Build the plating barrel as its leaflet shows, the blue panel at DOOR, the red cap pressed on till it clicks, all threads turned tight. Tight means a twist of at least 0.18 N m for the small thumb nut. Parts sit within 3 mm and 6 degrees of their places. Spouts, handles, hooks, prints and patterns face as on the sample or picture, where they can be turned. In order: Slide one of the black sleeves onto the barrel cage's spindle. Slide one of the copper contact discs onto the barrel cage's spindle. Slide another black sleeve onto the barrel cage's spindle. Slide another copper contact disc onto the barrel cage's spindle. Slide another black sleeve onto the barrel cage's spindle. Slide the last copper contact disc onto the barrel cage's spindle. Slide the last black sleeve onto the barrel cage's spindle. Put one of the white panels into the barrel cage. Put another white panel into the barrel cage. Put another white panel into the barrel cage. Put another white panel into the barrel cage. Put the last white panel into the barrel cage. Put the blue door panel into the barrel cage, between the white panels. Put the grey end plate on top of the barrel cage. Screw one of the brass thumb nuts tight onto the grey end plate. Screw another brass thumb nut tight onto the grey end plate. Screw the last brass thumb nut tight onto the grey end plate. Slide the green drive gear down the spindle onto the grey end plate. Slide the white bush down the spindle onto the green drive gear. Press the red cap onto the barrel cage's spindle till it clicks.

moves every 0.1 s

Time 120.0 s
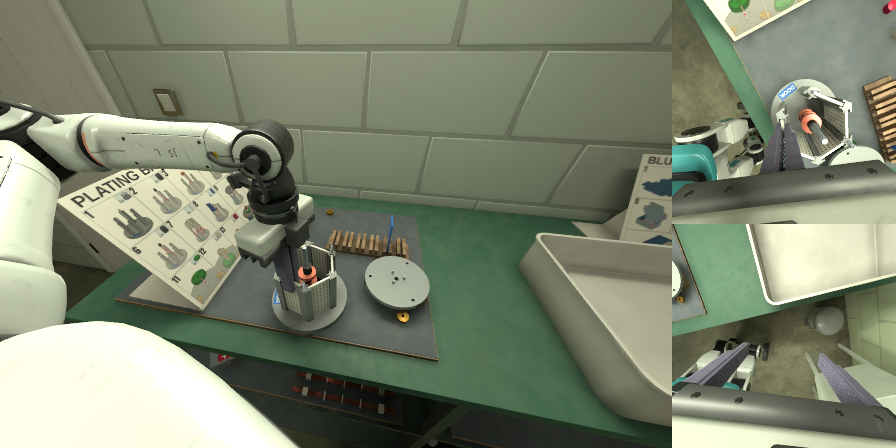C538 R615554246500600500584500446128e604491172 L478594317500600499547500588003e403525319 E532538

hold
hold
L500500500
hold
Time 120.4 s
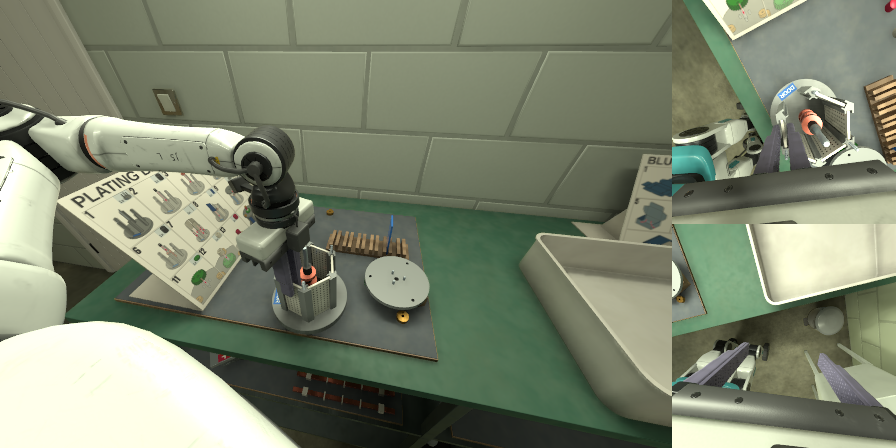C538 R615554246500600500584500446128e604491172 L478595317500600500547500588013e403525319 E532538

hold
hold
L500493500
L500483500500500500508
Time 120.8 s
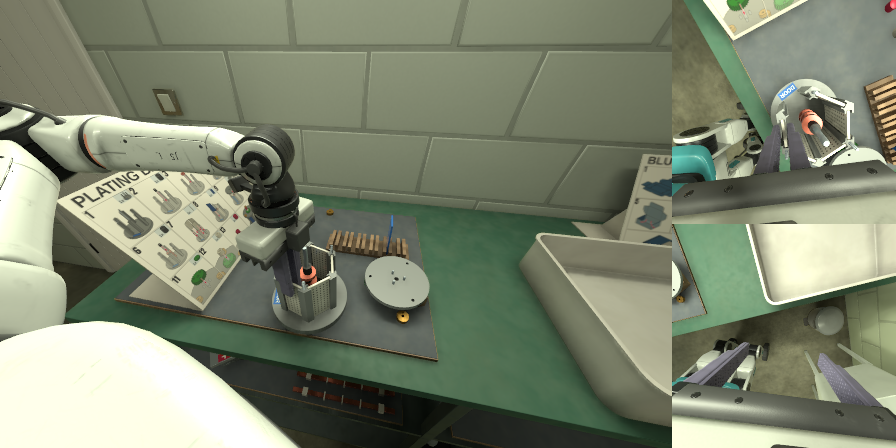C538 R615554246500600500584500446128e604491172 L478594317500600500547500588013e403525319 E532538

L501470501
L504460503500502500500
L513457511500508500500
L523461520500515500500e525478508
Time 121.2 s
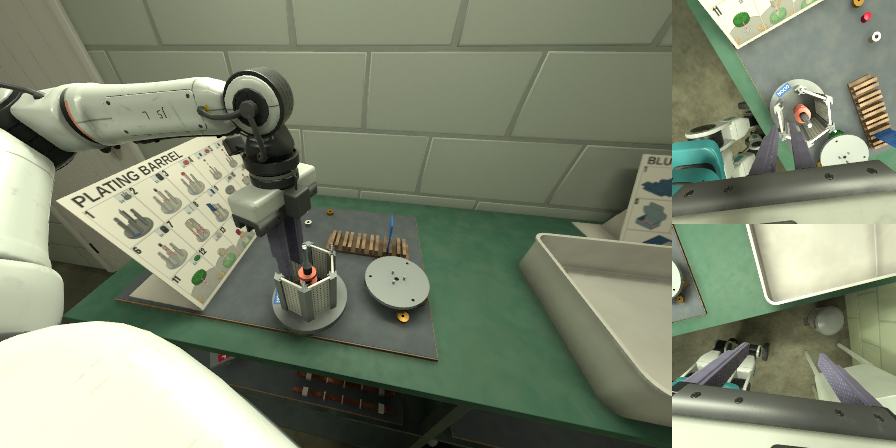C538 R615554246500600500584500446128e604491172 L481578320500600500552500586021e406520319 E532538

L532473528500520500500e534479511
L538486533501524500500e538485513
L541497536501525500500e542492514
L541504537501525500500e543498514
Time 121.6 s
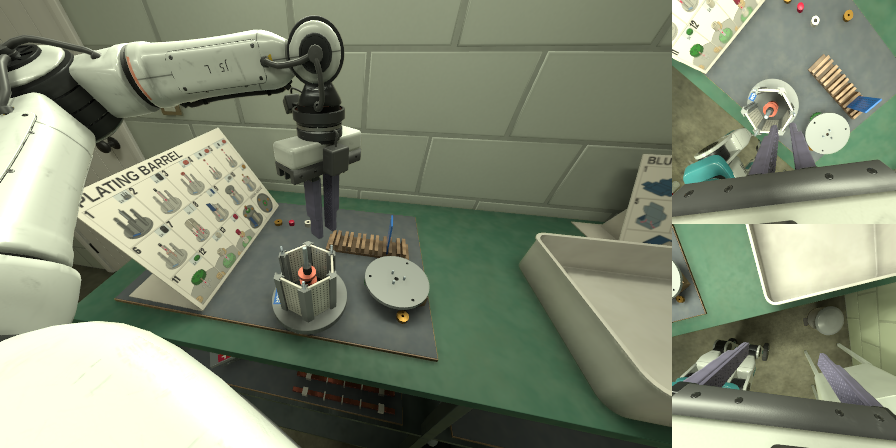C538 R615554246500600500584500446128e604491172 L497570333500600500578500563021e423512325 E532538

L541508536501526500500e543502512
L541510536501526499500e544505510
L541512536501525499500e545508508
L540512537501525500500e548509505
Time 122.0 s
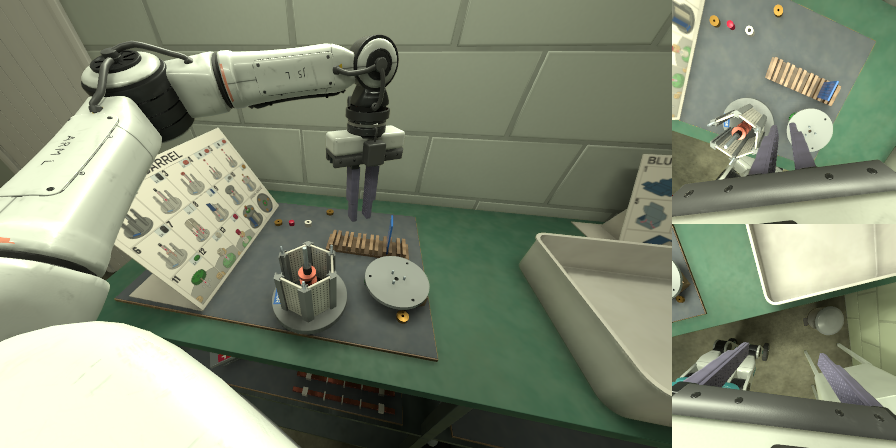C538 R615554246500600500584500446128e604491172 L515573349500600499596500528021e443514329 E532538

L540512536501525500500e551510501
L540512536501525499500
L537516534502523499500
L532520529502520499500
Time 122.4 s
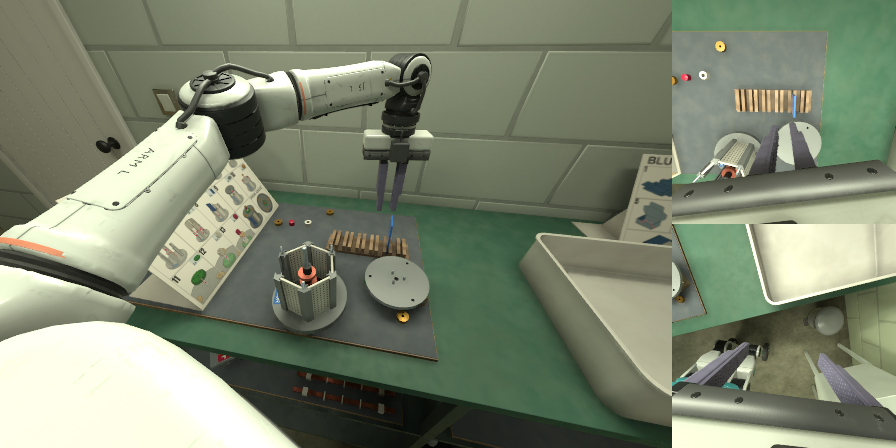C538 R615554246500600500584500446128e603491172 L532579363500600499600500491021e467520327 E532538

L520521519502513500500
L508518509502505500500
L502510505
hold
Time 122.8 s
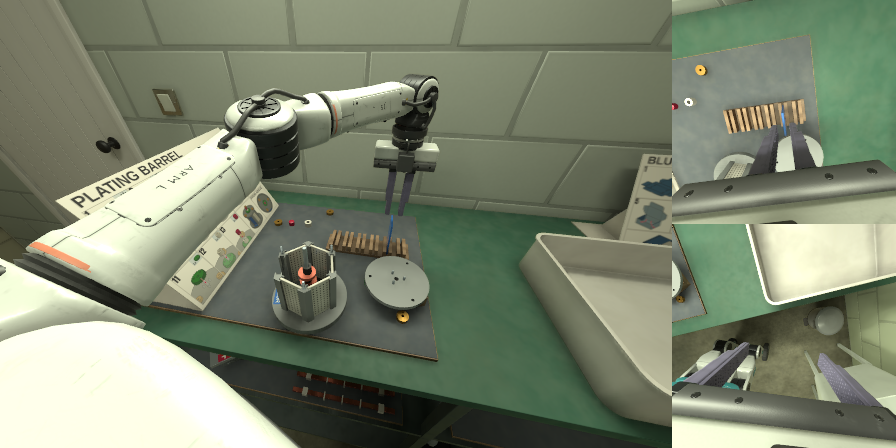C538 R615554246500600500584500446128e603491172 L538585368500600500598500480021e477525325 E532538

L500501500500500500500
L500500500
hold
L500500500
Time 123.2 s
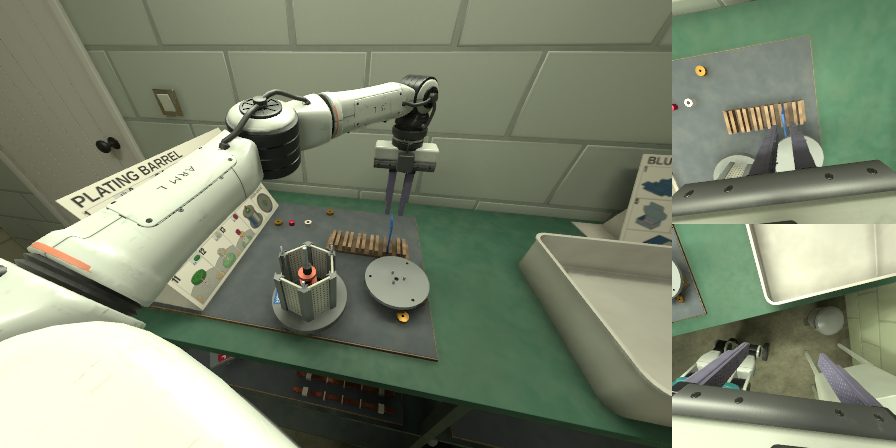C538 R615554246500600500584500446128e604491172 L538586369500600500598500480021e477525325 E532538

L500501500
L500507500
L500514500500501500500
L499519500
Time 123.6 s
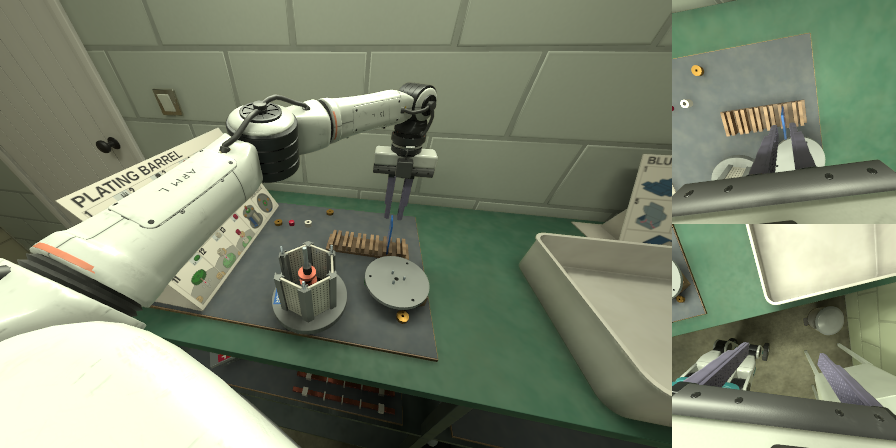C538 R615554246500600500584500446128e604491172 L538589369500600500598500479021e476526326 E532538

L499522500
L500518500
L501511501
L500505500
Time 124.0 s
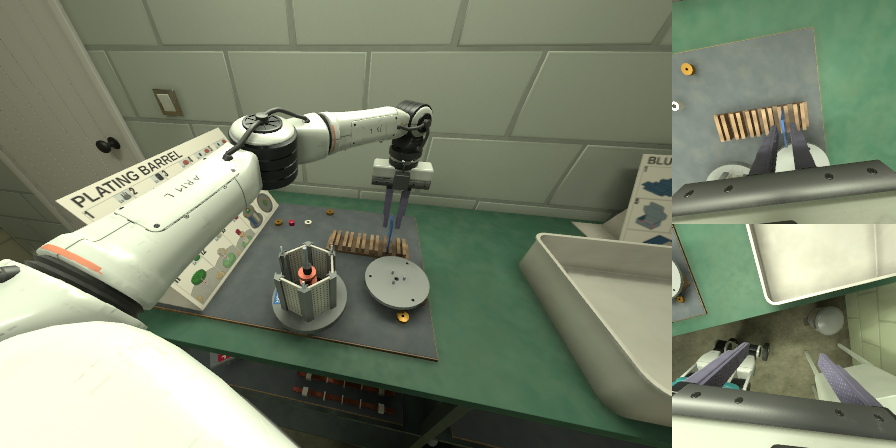C538 R615554246500600500584500446128e604491172 L538597369500600500598500479021e476530327 E532538

hold
hold
L500500500500500500479
hold
hold
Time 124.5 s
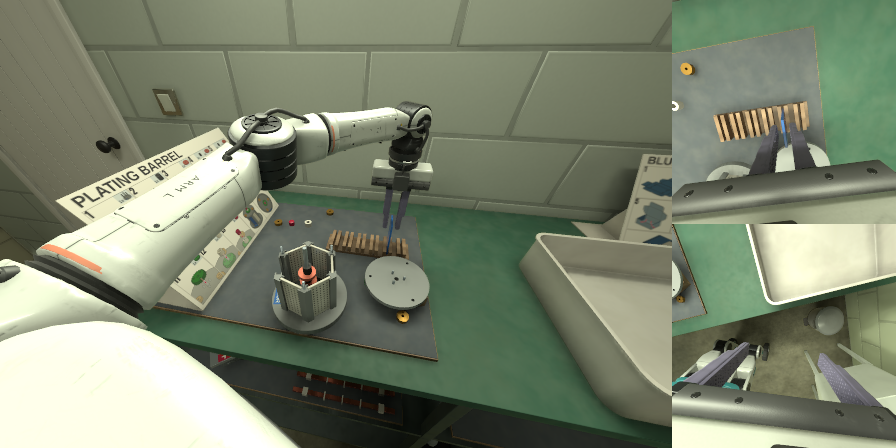C538 R615554246500600500584500446128e604491172 L538597369500600500598500479013e475530327 E532538

hold
hold
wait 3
L500493500
L500484500
